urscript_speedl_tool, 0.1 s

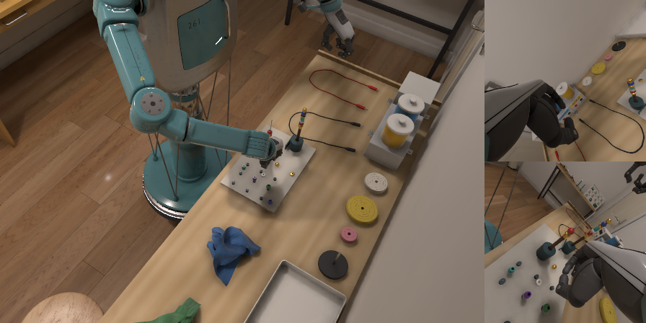R 140 1044 759, 6 100 -4, 60 0 80, 0, tips 18 38 106, 19 54 107, 6 43 73. L 329 829 1029, 0 100 0, -75 0 66, 12, tips 17 -28 107, 18 -66 108, 6 -43 74. Base. Camera 1133, 4 81 59, 100 -5 0

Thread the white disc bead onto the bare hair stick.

speedl(in_tool([0.014, -0.005, 0.045, 0.04, -0.01, 0.49]), a=5) # right
rq_move(225) # right
set_thumb([0.000, 0.000, 0.000]) # right
set_index([0.000, 0.000, 0.000]) # right
set_middle([0.000, 0.000, 0.000]) # right
speedl(in_tool([0.000, 0.000, 0.000, 0.00, 0.00, 0.00]), a=5) # left
rq_move(224) # left
set_thumb([0.000, 0.000, 0.000]) # left
set_index([0.000, 0.000, 0.000]) # left
set_middle([0.000, 0.000, 0.000]) # left
set_base([0.000, 0.000, 0.00])
